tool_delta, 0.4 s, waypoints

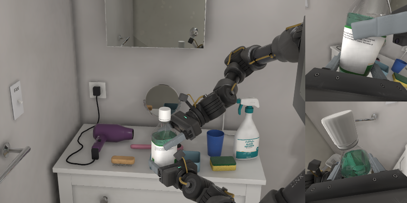R 26 553 1130, -81 39 -43, -47 0 88, 68. L 31 629 1141, -47 4 88, 88 0 47, 75. Camera 800, 0 35 94, 100 0 0

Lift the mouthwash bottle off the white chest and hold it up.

R499499498500500500526 L500500500500500501497
